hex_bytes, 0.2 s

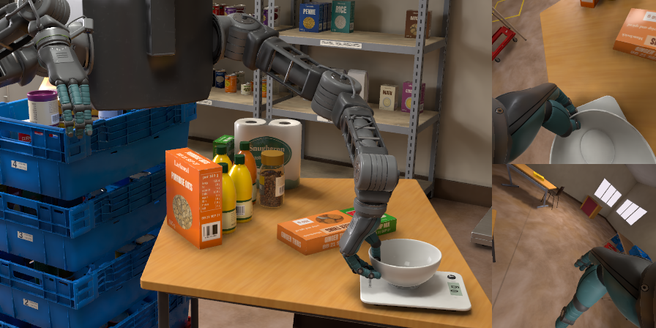R -306 323 1288, 0 100 0, 49 0 -87, 96, tips 15 -12 123, 21 106 124, 4 106 125, -13 107 122. L 275 653 1390, 55 83 10, 84 -55 0, 0, tips 16 -41 123, 21 -54 125, 4 -51 125, -12 -48 122. Base. Camera 717, 0 30 96, 100 -1 0

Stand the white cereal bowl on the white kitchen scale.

8008008008008008000008008008008008008008008008008008008007FD7BD865800800800FFF7EF8018078008008008008027F3800800800800800800
